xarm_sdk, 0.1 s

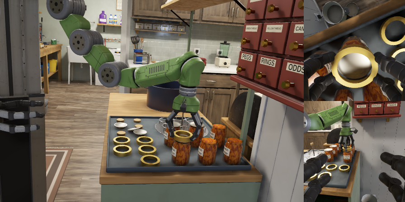R 434 39 232, 31 95 0, 95 -31 1, 81, tips 18 -49 147, 18 48 147, -18 48 147, -18 -48 147. L 531 515 127, 0 0 -100, -77 -64 0, 56, tips 19 36 146, 18 -36 146, -18 -36 146, -18 36 146. Base. Camera 1179 -80 485, -79 55 -27, 55 83 7
right.set_servo_cartesian([434.5, 39.4, 232.1, 118.4, -89.5, 133.3])
right.set_gripper_position(544)
right.move_thumb(18.4, -48.5, 147.1)
right.move_index(18.4, 48.2, 146.9)
right.move_middle(-18.4, 48.2, 147.0)
right.move_ring(-18.4, -48.2, 147.0)
left.set_servo_cartesian([530.7, 515.1, 126.9, 179.9, 0.1, -50.2])
left.set_gripper_position(376)
left.move_thumb(19.3, 36.0, 146.2)
left.move_index(18.4, -35.7, 146.0)
left.move_middle(-18.4, -35.8, 146.3)
left.move_ring(-18.4, 36.5, 146.3)
base.move(0.0, 0.0, 0.0)

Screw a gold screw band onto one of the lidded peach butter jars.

right.set_servo_cartesian([434.2, 39.0, 232.2, 107.0, -89.5, 144.7])
right.set_gripper_position(543)
right.move_thumb(18.4, -48.7, 147.1)
right.move_index(18.4, 48.4, 147.0)
right.move_middle(-18.4, 48.4, 147.0)
right.move_ring(-18.4, -48.4, 147.0)
left.set_servo_cartesian([530.2, 515.5, 123.5, 180.1, 0.1, -50.3])
left.set_gripper_position(276)
left.move_thumb(18.3, 9.3, 138.6)
left.move_index(18.4, 1.9, 132.6)
left.move_middle(-18.4, 2.8, 132.7)
left.move_ring(-18.4, -1.1, 133.8)
base.move(0.0, 0.1, 0.0)
